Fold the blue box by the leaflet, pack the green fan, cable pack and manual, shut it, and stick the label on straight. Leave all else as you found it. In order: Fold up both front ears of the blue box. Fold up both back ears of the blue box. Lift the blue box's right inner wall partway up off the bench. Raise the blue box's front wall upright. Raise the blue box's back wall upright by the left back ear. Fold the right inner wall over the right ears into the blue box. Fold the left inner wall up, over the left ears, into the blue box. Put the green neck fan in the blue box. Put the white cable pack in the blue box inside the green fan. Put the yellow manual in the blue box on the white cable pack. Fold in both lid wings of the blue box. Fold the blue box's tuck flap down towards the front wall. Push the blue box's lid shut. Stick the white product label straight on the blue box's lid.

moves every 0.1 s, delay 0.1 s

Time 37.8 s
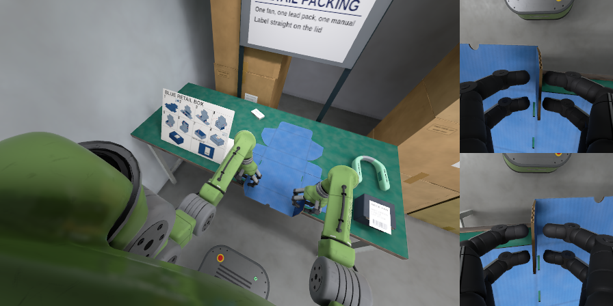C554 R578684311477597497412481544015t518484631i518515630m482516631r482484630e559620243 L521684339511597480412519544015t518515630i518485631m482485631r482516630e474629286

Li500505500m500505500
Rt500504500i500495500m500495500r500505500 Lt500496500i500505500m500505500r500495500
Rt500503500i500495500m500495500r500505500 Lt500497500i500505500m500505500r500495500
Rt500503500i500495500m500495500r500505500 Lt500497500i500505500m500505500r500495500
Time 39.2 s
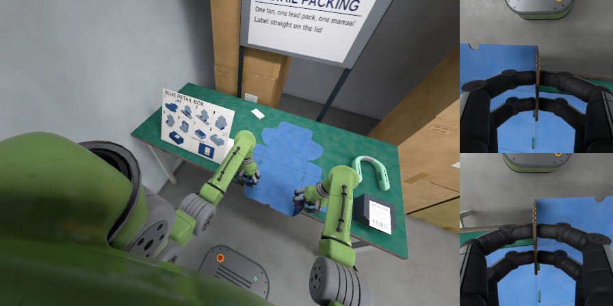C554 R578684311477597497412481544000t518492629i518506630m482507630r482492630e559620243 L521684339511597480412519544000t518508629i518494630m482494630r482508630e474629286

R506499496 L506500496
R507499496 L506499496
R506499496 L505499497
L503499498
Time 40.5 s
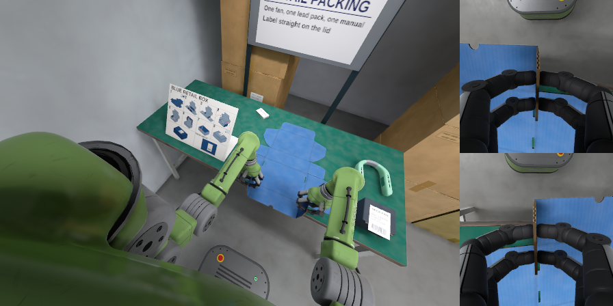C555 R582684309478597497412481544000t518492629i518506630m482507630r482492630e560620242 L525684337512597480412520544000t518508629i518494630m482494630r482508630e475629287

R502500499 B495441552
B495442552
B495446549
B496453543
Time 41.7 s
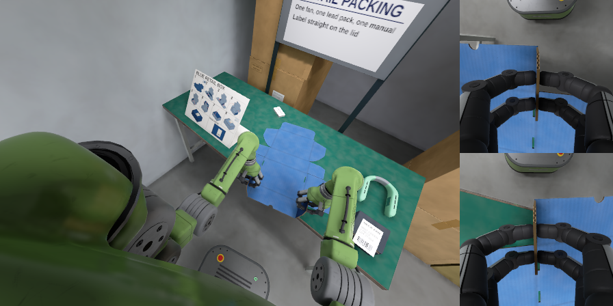C554 R581684309478597497412481544000t518492629i518506630m482507630r482492630e561620242 L525684338512597480412520544000t518508629i518494630m482494630r482508630e476629286

Rt500506496m500489493 Lt500494497i500512492m500512493r500487491
R500497499t500503498i500494496m500494497r500507496 L500496499t500497498i500506496m500506497r500493496
R499493500t500499500i500499500m500499500r500501500 L499492500t500501500i500501500m500501500r500499500
R498482500i500501500m500501500r500499500 L499481500i500499500m500499500r500501500
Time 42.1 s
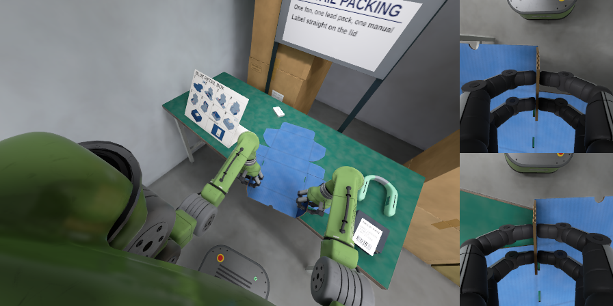C554 R581683310477597497412481544000t518492630i518506630m482507630r482492630e560619243 L524683338511597480412519544000t518508630i518493630m482493630r482508630e474629286

R501473501t500498500i500502500m500502500r500498500 L498472502t500502500i500498500m500498500r500502500
R511473509t500498500i500502500m500502500r500498500 L496473517t500502499i500498499m500498499r500502499
R523480519t500497500i500503500m500503500r500497500 L494482534t500503499i500497499m500497499r500503499
R533492529501500500500t500495500i500508500m500507500r500494500 L493494548t500505500i500493500m500493500r500506500
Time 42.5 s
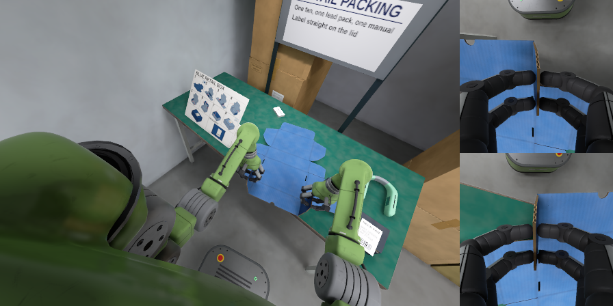C554 R584674313477597497412481544003t518489630i518509630m482509630r482490630e562615245 L524673343512597480412519544003t518510629i518491630m482491630r482510630e476625289

R537504534i500507500r500495500 L494505553501500499500t500504501r500505500
R535514535503501499500t500497501i500505500r500497500 L497514553503499498500
R532519534505501498500 L500519549505499498500r500501500
R529524533507501497500 L501523547506499497500
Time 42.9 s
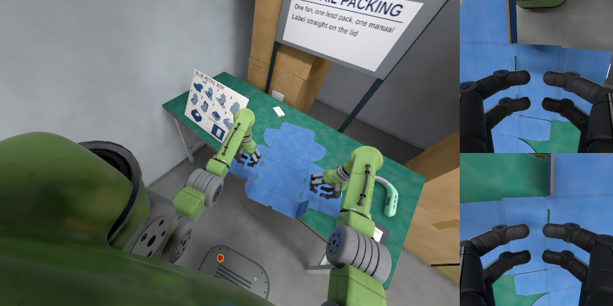C554 R598677325477597499413480544015t518485630i518515630m482515630r482485631e571612258 L522676363513597481412520544014t518515630i518485630m482485630r482515630e479621303

R528524532507501497500 L502524545507498497500
R524522528507501497500 L503522540507498497500t500501500
R519518523506501497500 L503518532506499497500
R511511513 L501510518
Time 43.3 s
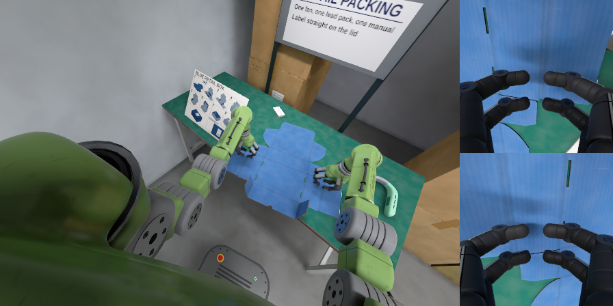C554 R609686339480598507413479544015t518485631i518516630m482515630r482485631e580611269 L523686382517598488412521543015t518515630i518485631m482485631r482515630e482619317

L500503506
hold
hold
hold
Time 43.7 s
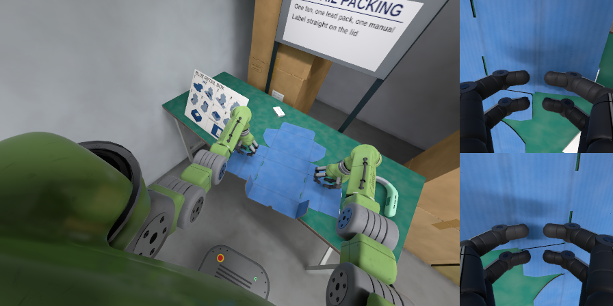C554 R611688341481598509412479544015t518485631i518516630m482515630r482485631e582611271 L523688385518598490413521544015t518516630i518485631m482485631r482515630e483617320

hold
R499501500 L500501499
R498501500 L500501499
L499500499
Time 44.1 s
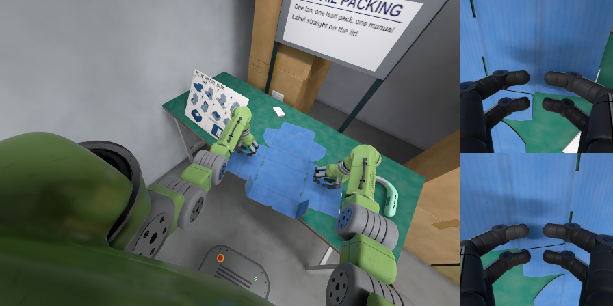C554 R611688341481598509412479544015t518485631i518516630m482515630r482485631e582611271 L524688385518598490413521544015t518516630i518485631m482485631r482515630e483617320

hold
hold
hold
B503500500
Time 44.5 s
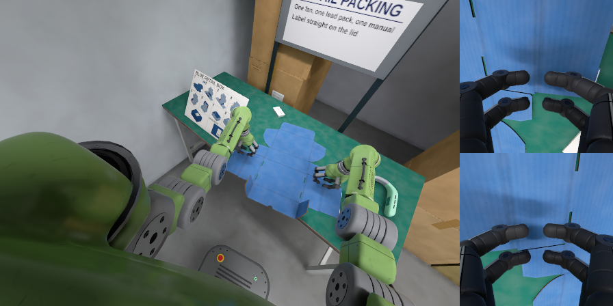C554 R611688341481598509412479544015t518485631i518516630m482515630r482485631e582611271 L523688385518598490413521544015t518516630i518485631m482485631r482515630e483617320

B512499501
B524498501
B534496502
B537496502
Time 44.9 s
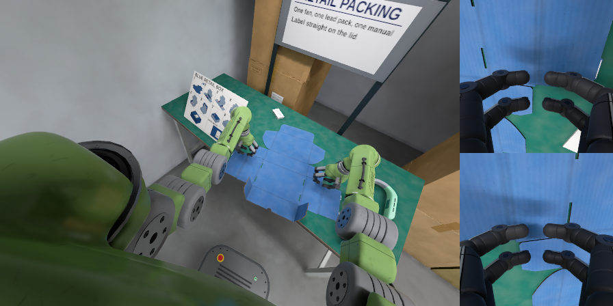C554 R612687343482598510412479544015t518485631i518516630m482515630r482485631e582611273 L524687387519598491413521544015t518516630i518485631m482485631r482515630e484617321

B535496502
B526497501
B513498500
hold
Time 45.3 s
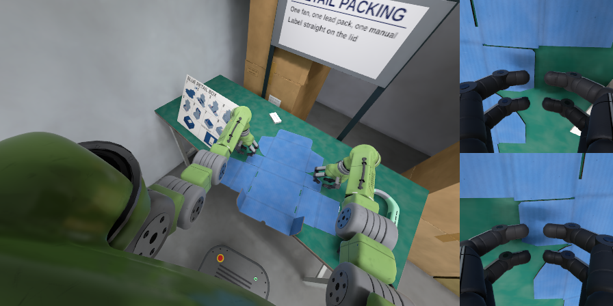C555 R610689340481598509412479544015t518485631i518516630m482515630r482485631e580611269 L523689384518598490412521544015t518516630i518485631m482485631r482515630e481617317

hold
hold
hold
hold
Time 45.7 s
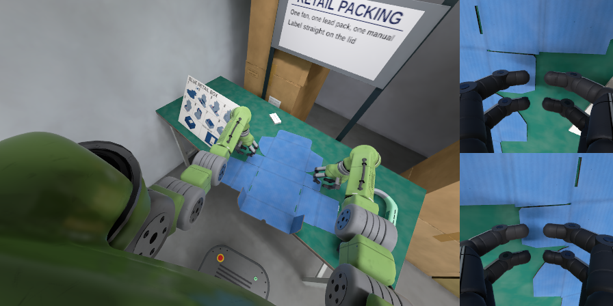C554 R612687342482598510412479543015t518485631i518516630m482515630r482485631e582612273 L524687386519598491413521544015t518516630i518485631m482485631r482515630e484618321

hold
hold
L499497497501500500500
hold
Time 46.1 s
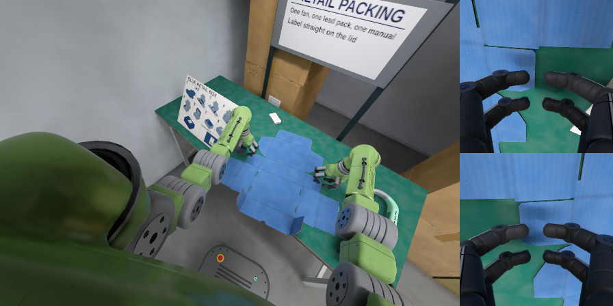C555 R611688341481598509412479544015t518485631i518516630m482515630r482485631e581611271 L523688385518598490413521544015t518516630i518485631m482485631r482515630e482617319

hold
R502509493 L504510493
R504520488500501500500 L507520489
R503523489 L506523490
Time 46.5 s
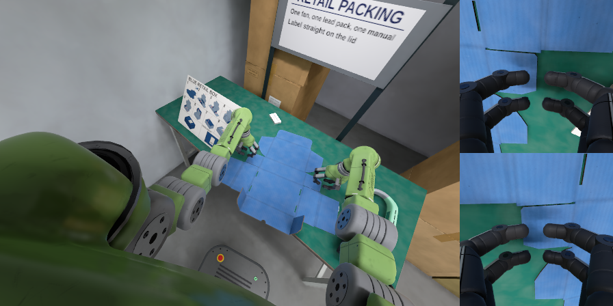C554 R612691340481598509412479544015t518485631i518516630m482515630r482485631e582612271 L525691384518598491412520544015t518516630i518485631m482485631r482515630e483618319

R501517495 L503517495
R498511499 L501512497500500499500
R496507500 L501507497
R494503501 L503502497
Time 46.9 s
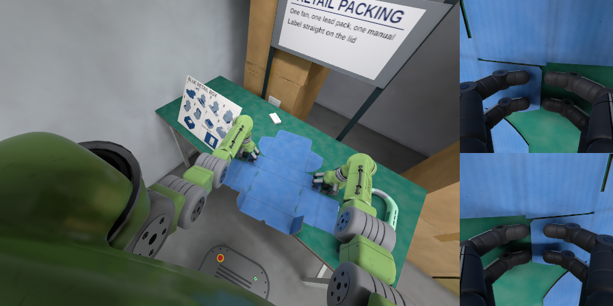C554 R612697338481598509413479544015t518485630i518516630m482515630r482485630e582614270 L526697382519598490413521544015t518516630i518484631m482485631r482515630e484620318

R491503502 L506502496t500500501r500500501
R490503503 L508502495
R490502503 L508502495r500500501
R491500503 L507500495t500498501
